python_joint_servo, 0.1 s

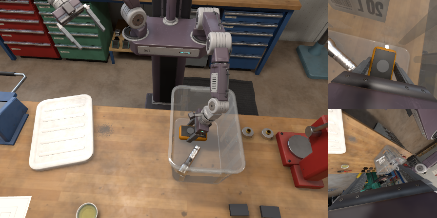R joints 57 14 89 46 101 78, 362 -310 427, 40 66 -63, -75 64 19, 110. L joints 4 69 62 25 53 70, 551 132 28, 0 -34 -94, -100 0 0, 75. Torso joints 757. Camera 1078 18 993, -57 -2 -82, -6 100 2
right.servo_j([0.987, 0.240, 1.545, 0.795, 1.759, 1.370])
right.gripper.move(0.110)
left.servo_j([0.070, 1.209, 1.080, 0.440, 0.927, 1.226])
left.gripper.move(0.075)
torso.move(0.757)

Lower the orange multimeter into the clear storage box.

left.servo_j([0.068, 1.222, 1.068, 0.439, 0.928, 1.229])
left.gripper.move(0.091)
